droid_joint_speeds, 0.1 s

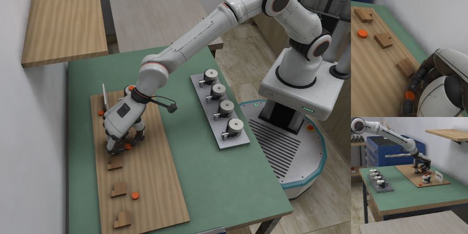R joints 31 41 76 10 29 -32, 758 -361 8, 4 -2 -100, 94 -33 5, 9, tips 24 45 154, 25 89 156, 9 62 105, -14 57 94, -30 55 85. Torso joints 384. Base. Camera 1125 85 827, -53 -36 -77, -55 84 -1

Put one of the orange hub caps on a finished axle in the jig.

[0.00, 0.00, 0.00, 0.00, 0.00, 0.00, 0.96, 0.000, 0.000, 0.000, -0.001, -0.015, 0.000, 0.000, 0.000, 0.000, 0.000, 0.000, 0.000, 0.000, 0.000, 0.000, 0.000, 0.000, 0.000, 0.00]
